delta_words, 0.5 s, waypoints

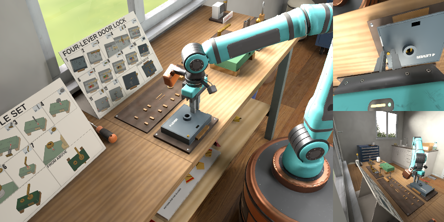R 65 831 971, 1 100 0, -57 0 -82, 16. Camera 1737, -3 65 76, 100 5 0

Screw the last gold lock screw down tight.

R right 0 ccw 71
